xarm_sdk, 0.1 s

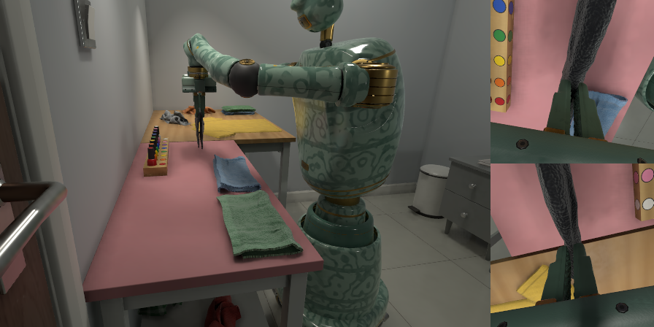R 506 -308 961, 0 1 -100, 100 -1 0, 5. L 511 -117 961, -1 1 -100, -100 0 1, 6. Base. Camera 582 927 1132, -21 -92 -32, -98 21 2
right.set_servo_cartesian([505.7, -308.3, 960.9, -179.9, -0.7, 89.4])
right.set_gripper_position(42)
left.set_servo_cartesian([511.0, -117.0, 960.6, 179.6, 0.3, -90.1])
left.set_gripper_position(45)
base.move(0.0, 0.0, 0.0)

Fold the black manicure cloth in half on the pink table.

right.set_servo_cartesian([505.7, -308.4, 960.9, -179.9, -0.7, 89.4])
right.set_gripper_position(49)
left.set_servo_cartesian([511.0, -117.0, 960.6, 179.6, 0.4, -90.1])
left.set_gripper_position(51)
base.move(0.0, 0.1, 0.0)
